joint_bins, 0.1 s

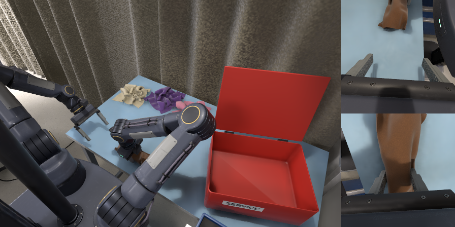R joints 4 56 54 129 -84 66 19, 314 -15 21, 19 0 -98, 98 1 19, 50. L joints 77 30 55 126 -6 44 -109, 308 214 54, 0 -67 -75, -100 -1 0, 108. Torso joints 515. Base. Camera -66 -451 868, 59 38 -72, 54 -84 0

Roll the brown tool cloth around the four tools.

129 128 129 127 130 128 126 110 127 129 127 127 128 128 128 250 128 128 128 128
